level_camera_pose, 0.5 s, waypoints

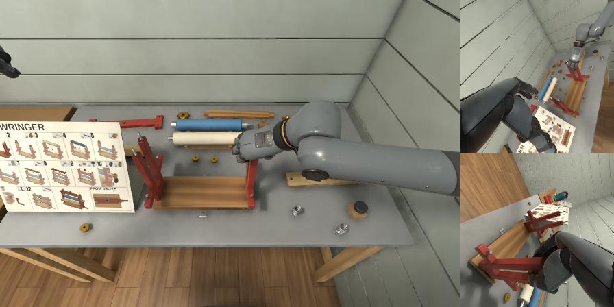R 58 455 365, 1 88 47, -100 3 -3, 23, tips 14 24 123, 25 63 125, 6 63 124, -14 59 120. L -350 161 242, 1 100 1, -57 1 -82, 96, tips 17 13 122, 29 -106 123, 6 -107 125, -18 -107 121. Base. Head 0 50. Camera 685, 0 77 64, 100 0 0
R514614341501588547400503497023t500500500i500500500m500500500r500500500 L413540311501600501443501418096t500500500i500500500m500500500r500500500 B500500500 E500500

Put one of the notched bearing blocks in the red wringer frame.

R514619340500568573400504497007t502513497i499493498m500495498 E501499
